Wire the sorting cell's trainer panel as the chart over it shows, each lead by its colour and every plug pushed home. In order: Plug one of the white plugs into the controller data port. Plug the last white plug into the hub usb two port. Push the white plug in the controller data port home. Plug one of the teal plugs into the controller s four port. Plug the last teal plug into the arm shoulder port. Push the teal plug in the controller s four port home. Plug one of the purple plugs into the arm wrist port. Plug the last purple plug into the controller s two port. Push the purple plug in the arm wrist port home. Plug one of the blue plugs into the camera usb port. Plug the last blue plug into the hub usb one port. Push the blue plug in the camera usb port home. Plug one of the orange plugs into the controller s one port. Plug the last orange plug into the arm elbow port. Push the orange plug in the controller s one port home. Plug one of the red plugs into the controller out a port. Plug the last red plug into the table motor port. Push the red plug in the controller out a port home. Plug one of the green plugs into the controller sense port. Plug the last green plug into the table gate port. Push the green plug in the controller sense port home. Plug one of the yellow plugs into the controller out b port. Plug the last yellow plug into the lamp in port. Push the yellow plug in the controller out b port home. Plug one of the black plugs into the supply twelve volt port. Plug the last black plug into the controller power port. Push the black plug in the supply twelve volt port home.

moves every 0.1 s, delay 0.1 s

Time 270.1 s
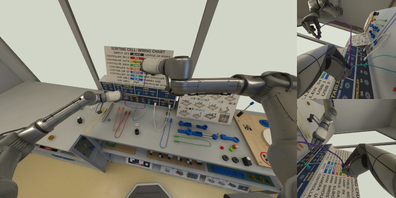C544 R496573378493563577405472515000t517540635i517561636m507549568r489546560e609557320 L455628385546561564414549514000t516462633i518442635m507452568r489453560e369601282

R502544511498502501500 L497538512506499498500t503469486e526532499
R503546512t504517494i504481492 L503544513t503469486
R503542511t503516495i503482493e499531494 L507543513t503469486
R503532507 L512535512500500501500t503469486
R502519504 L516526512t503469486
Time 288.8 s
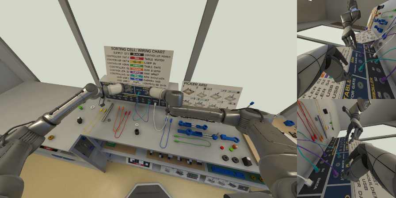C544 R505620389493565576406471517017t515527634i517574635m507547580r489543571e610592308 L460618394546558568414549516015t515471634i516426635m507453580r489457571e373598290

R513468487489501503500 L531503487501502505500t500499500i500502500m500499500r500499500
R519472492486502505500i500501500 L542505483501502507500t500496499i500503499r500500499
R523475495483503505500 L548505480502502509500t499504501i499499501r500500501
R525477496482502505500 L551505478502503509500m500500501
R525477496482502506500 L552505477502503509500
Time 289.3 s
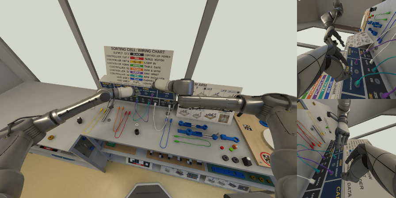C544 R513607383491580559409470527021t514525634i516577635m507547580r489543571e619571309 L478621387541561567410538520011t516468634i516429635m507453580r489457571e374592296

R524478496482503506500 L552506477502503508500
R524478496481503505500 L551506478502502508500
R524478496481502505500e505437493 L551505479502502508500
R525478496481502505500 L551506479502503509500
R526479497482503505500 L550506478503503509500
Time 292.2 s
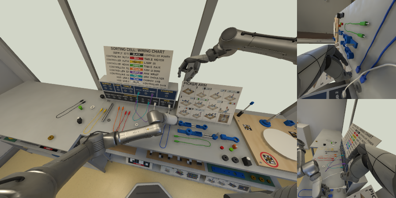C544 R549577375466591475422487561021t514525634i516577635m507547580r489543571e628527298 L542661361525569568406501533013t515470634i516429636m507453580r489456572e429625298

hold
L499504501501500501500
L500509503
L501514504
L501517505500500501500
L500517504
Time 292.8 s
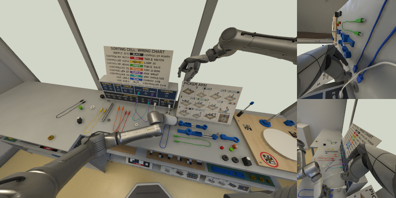C544 R549577375466591476422487561021t514525634i516577635m507547580r489543571e628527298 L543666363524569568406500533013t515470634i516429636m507453580r489456572e431625298

L500513502
L500510500
L500506500
L499503499
hold
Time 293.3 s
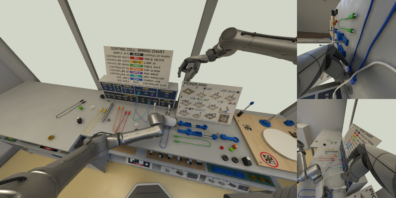C544 R549577375466591476422487561021t514525634i516577635m507547580r489543571e628527298 L543671364524569569406499533013t515470634i516429636m507453580r489456572e433626297

R499499499 Li500499500
Lt500497500i500503500
Lt501494500i501506500
hold
Lt501495500i501508500
Lt501495500i501509499
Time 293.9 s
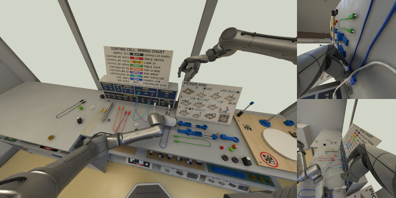C544 R549577375466591476422487561021t514525634i516577635m507547580r489543571e628527298 L543671364524569569406499533008t516465635i516430636m507453580r489456572e433626297

Lt501495500i502510499
Lt500497500i501510499
Lt501488496i503518494m500500498r500500498
Lt503476490i506529487m500500496r500500497
Lt504466483i508537480r500500497
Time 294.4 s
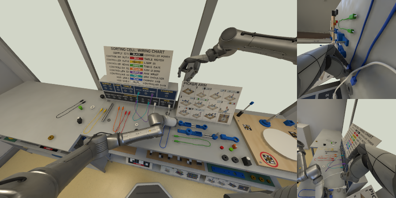C544 R549577376466591476422487561021t514525634i516577635m507547580r489543571e628527298 L543671364524569569406500534002t516462635i517435637m507453579r489456571e433626297

L498502500t504467484i507536482m500500497r500500497
Lt504467485i508537482m500500497r500500497
Lt504468485m500500497r500500497
Lt504467485m500500497r500500497
Lt504467485m500500497r500499497
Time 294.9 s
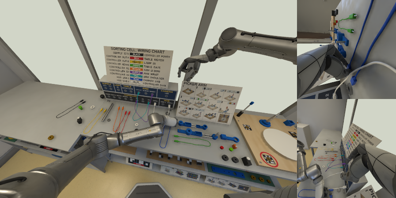C544 R549577376466591476422487561021t514525634i516577635m507547580r489543571e628527298 L544671364524569569406500534001t517461634i517436637m507453575r489456566e433626297

L498501500t504467485m500500497r500499497
L498496500t504467485m500500497r500499497
L498488500t504467485m500500497
L499475499t503470487i506534484m500500497r500499498
L499465497500500499500t502478491i505526489m500499497
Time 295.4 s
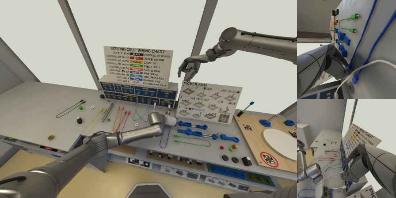C544 R549577375466591475422487561021t514525634i516577635m507547580r489543571e628527297 L543668364523569568406499533001t517461634i517436637m507452570r489455561e432625298

L497459492501500498500t501484495i503519493r500499499e492494505
L495458485502501498500t502483494i504521492r500499499e489497501
L491460476503502498500t502479492i504524490
L488461468504502498500t503474490i505527489
L486462463504502497500t503471488i505530487
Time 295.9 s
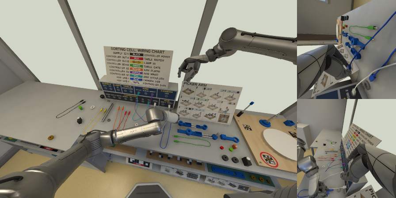C544 R549577375466591475422487561021t514525634i516577635m507547580r489543571e628527297 L540646355527566570406501535002t516462634i517436636m507451567r489454560e424624298

L486462461505503497500t504468486i507533485
R499498498499500500500 L486462464505503497500t504466484i507536482
R500498499 L488460469505503497500t505466484
R502498499498500500500 L492456481505503497500t504466484
R505498498496501501500 L495452493506504497500t504467485
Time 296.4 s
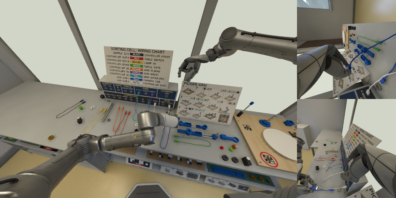C544 R549577375466591474422488561021t514525634i516577635m507547580r489543571e629527298 L535628340534558574408503540002t517462634i517436637m507451567r489454560e416625295

R506496498495501502500 L499449503506504497500t504467485e498479523
R507496498494501502500 L500448509507504496500t505467485
R507495498494500502500 L501447510507504496500t504469486i506533484
R507495498494500502500 L500446511506504496500t504474490i505528488
R506496498494501501500 L501446511506504496500t502481493i503521492
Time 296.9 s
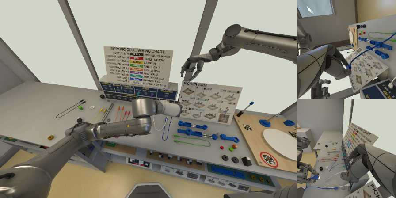C544 R553575374463586466423491563021t514525634i516577635m507547580r489543571e629528298 L535601343542547577411503546002t517462634i517436637m507451567r489454560e415614305

R506496497493501501500 L501447511507504496500t502483494i503518493
R507496497494501502500 L500446511507503496500t502483494e500467522
R507496497494500502500 L500446511507503496500t502483494e500466520
R507496498494500501500 L500447511506504496500e499465519
R505498498494501501500 L500446512506504496500e498463518
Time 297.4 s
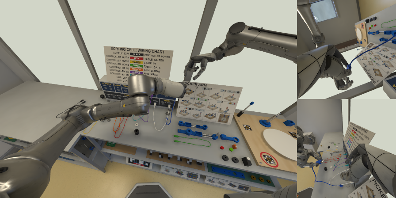C544 R557573373459580456424497565021t514525634i516577635m507547580r489543571e628529299 L536570350551534579415504553002t516462634i517436636m507451567r489454560e414593320

R500506498495501501500 L500446513507504496500e498462516
R495515498496500501500 L499447513507504496500t502483495e497461514
R487528498497500501500e494512511 L498448515506503496500t503481494i504520493e496461512
R481539499e492516513 L497448517506503496500t503481494e496460510
R477545499e491519514 L497448518506503497500t503482494i503518494e494458508
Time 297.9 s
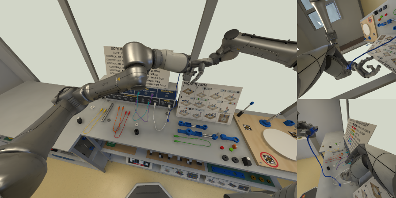C544 R555582373458576452425500566021t514525634i516577635m507547580r489543571e627532301 L537545357557523579419503558002t516462634i518436636m507451567r489454560e413577326

R475547499e490522515 L497449518506504497500t503483494e497458507
R474548499e489524515 L497448518506504497500i501519493
R475548499e487525517 L497448518506503496500
R476546499e486524516 L496451517505503496500
R478542499 L497455515505503497500
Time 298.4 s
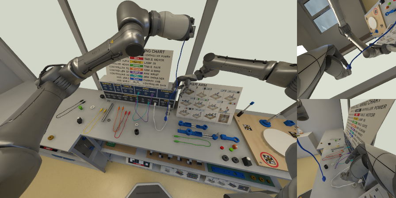C544 R541609373458576451424500565021t514525634i516577635m507547580r489543571e621544309 L536516368564511576423501564002t516462634i517435637m507451567r489454560e411551329

R483532499 L497465511504502498500
R488521498 L498476506503501498500
R494510498 L498488502
hold
hold
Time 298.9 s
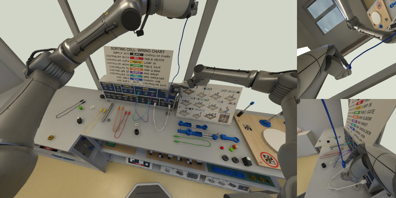C544 R536619373457576452425500566021t514525634i516577635m507547580r489543571e619550312 L536505372565506575424500565002t516462634i517435637m507451567r489454560e412542329

hold
hold
hold
L499500498
hold
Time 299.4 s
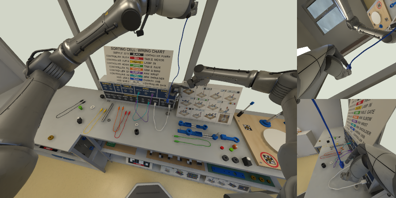C544 R536619373457577452425500566021t514525634i516577635m507547580r489543571e619550312 L536505372565506576424500565002t516462634i517435637m507451567r489454560e412543329

hold
hold
hold
hold
hold
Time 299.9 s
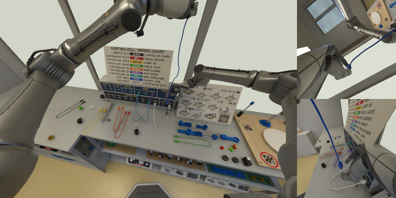C544 R536619373457577452425500566021t514525634i516577635m507547580r489543571e619550312 L536505372565506576424500565002t516462634i517435637m507451567r489454560e412543329

hold
hold
hold
hold
hold
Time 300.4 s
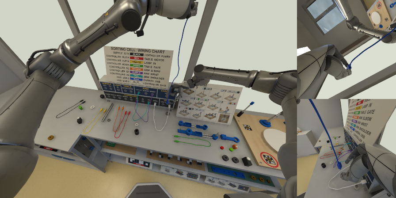C544 R536619373457577452425500566021t514525634i516577635m507547580r489543571e619550312 L536505372565506576424500565002t516462634i517435637m507451567r489454560e412543329

hold
hold
hold
hold
hold
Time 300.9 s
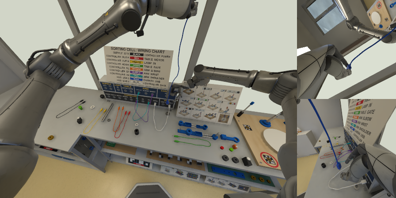C544 R536619373457577452425500566021t514525634i516577635m507547580r489543571e619550312 L536505372565506576424500565002t516462634i517435637m507451567r489454560e412543329

hold
hold
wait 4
R497500498
R495500496
R492501493500499500500
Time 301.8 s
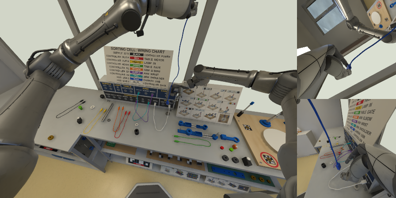C544 R536620373457577452425500566021t514525634i516577635m507547580r489543571e619550312 L536505372565506576424500565002t516462634i517435637m507451567r489454560e412543329

R490502492
R490502493500499500500
R493501495
R496500497
R498499498
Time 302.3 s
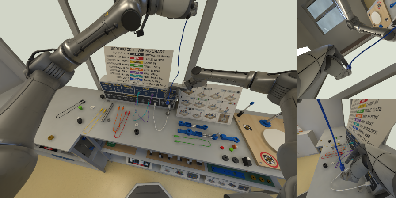C544 R532621370458576451424500565021t514525634i516577635m507547580r489543571e618551312 L536505372565506576424500565002t516462634i517435637m507451567r489454560e412543329

hold
hold
R496499496500499499500t501504500i500496500
R494499493500498499500t501505500i500495500
R494499493t501505500i500495500
Rt501504500i500495500
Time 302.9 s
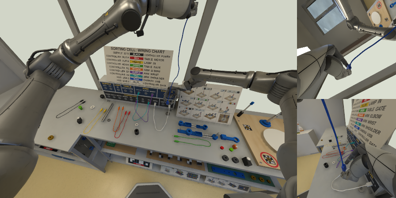C544 R531621369460577450423500563014t515529634i516573636m507547580r489543571e618550312 L536505372565506576424500565002t516462634i517435637m507451567r489454560e412543329

Rt501504500i500495500
R499499498i500495500
Rt501504500i501494500
Rt501504500i501494500
Rt501504500i501494500
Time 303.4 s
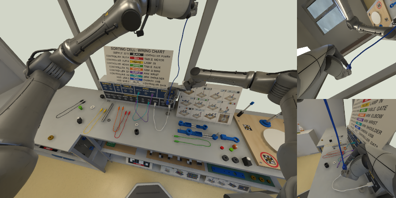C544 R531621368459577450423500563005t516534634i517565636m507547580r489543571e618550312 L536505372565506576424500565002t516462634i517435637m507451567r489454560e412543329

Rt500501500i500498499
Rt501512496i502487495m500500499r500500499
Rt502525490i504476489m500500496r500500497
Rt504533485i506469484
Rt504531486m500500496r500500497
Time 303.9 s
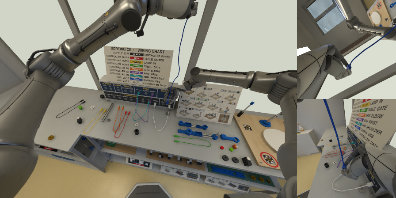C544 R531621368459577450423500563002t516537634i520563635m507547577r489543569e618550312 L536505372565506576424500565002t516462634i517435637m507451567r489454560e412543329

Rt503530487i503468484m500500497r500500497
Rt503530487m500500497r500500497 L498500498
R498499500502499499500t504530486m500500497r500501497 L496504499499499501500
R498499502505498498500t503531486i505469484m500500497r500501497e495496505 L494510500498499501500
R496499504509498496500t504531486m500500497r500501497 L489519502496497502500
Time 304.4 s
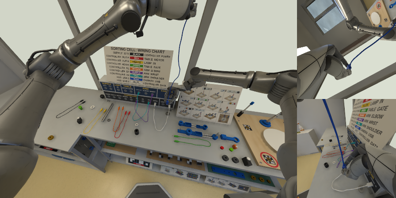C544 R530621369460578451422500563001t516537634i518563635m507547572r489544565e618550313 L535507373565507576424500565002t516462634i517435637m507451567r489454560e411543329

R495500505513497494500t503530487m500500497r500501497 L484528504494496503500
R494501506516496492500t504530486m500501497 L482534505492495504500
R494501507518496492500t504531486r500501498 L482535506492495504500
R494501508518496492500t504531486m500501498r500502499 L482536506492495504500
R495502508518497492500t504531486 L481537506492495504500
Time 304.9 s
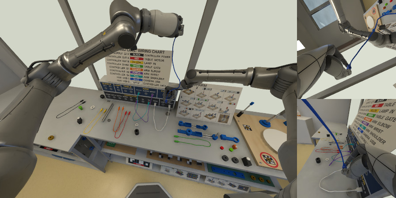C544 R529623373473592471418494557002t516537634i517563635m507548568r489545561e616544314 L527524376558520579419503559002t516462634i517435637m507451567r489454560e405550327

R495503508518497492500t504530487e489480506 L481537507491495504500
R495502507518496493500t504530487e485476508 L481536507492495504500t504481493i503520493
R495502506516496493500t504530486e483475508 L483533505492495504500t504483494i503519494
R496501505515497493500t504531486e486483507 L485529504493496503500t504483494
R495502502514497494500t504531486e499505502 L486528502494496503500t504483494i503520493
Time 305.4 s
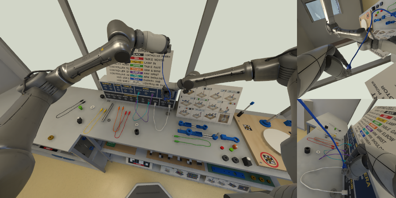C544 R528624379487599498413489549002t516537633i517563635m507548567r489547560e611532316 L518542380549535580414506551002t517462634i517435637m507451567r489454560e399558324

R494503497515496494500t504530487e517536494 L485531500493496504500t504483494i503519493
R496505495516496494500t503530487e524551489 L485534496492495504500t504483494
R497505493517497494500t503530487e519551489 L485535492492495504500t504481493i503521492
R497504490518497493500t504531486e515544489 L483536488492495505500t504483494i503519493e495508495
R496504487519497493500t503531486 L481536486492495504500t505480493i504522492e489517490
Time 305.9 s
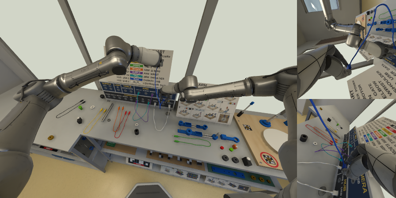C544 R525627379498597525409488539002t516537634i517563635m507548567r489547560e617546313 L510561379540548578410506543002t517462634i517435637m507451567r489454560e393565320

R496505487519496493500t503530487 L481538486492495504500t505476491i505525490
R496505488518496492500t503530487 L482537487492495504500t505479492i504523491
R497506488518496492500t503530487 L483537487491495504500t505476491i505525490
R497506487518496493500t503531487 L483537487491495504500t505480493i504522492
R497507488518497493500t503531487 L483537487492495504500t505476491i505525490
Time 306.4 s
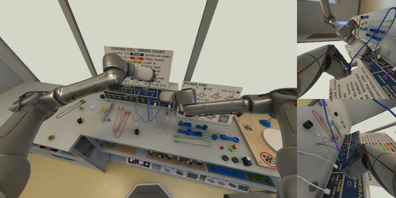C544 R524628374508584554405490529002t516537634i517563635m507548567r489547560e622564308 L500581372529562573406505534002t517462634i517436637m507451567r489454560e386574315

R497510490516497493500t503530487 L484538489493495504500t505473489i505528488
R498516494514497493500t503531486 L487541494493496504500t504481494i503520493
R501526503510498495500t503531486 L493544502495497503500t504483494i503518493
R502536510506499498500t503531486e492532494 L498546509497498502500t504483494
R504542517503499499500t503531486e490531495 L501544513t504483494
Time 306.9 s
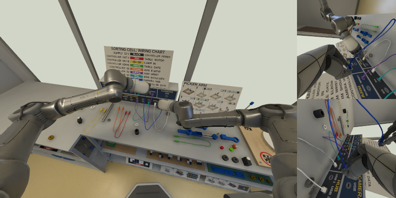C544 R524639374513567573403494522002t516537634i517563635m507548567r489547560e621583303 L494605371520572567404503526002t517462634i517435636m507451567r489454560e384585309

R505541519t503531486e488529496 L502538513t505480492i504522492
R505533520t503531486e488524497 L502525509t505476491i504525490
R504525520t503531487e488519499 L501514504t505473489i505528488
R504518520t503531487e489514502 Lt506471487i506532486
R504514518t503531486e490511503 L499501499t505479492i504524491
